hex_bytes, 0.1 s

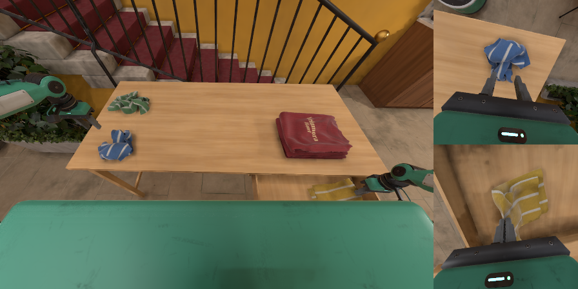R 690 717 180, -12 99 -6, -99 -12 3, 2. L -562 506 421, 1 100 0, -100 1 1, 41. Base. Head 0 57. Camera 1529, 0 84 54, 100 0 0

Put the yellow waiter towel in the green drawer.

7F179785A80E7E17FDF56800800800800800800A0F800800800800800
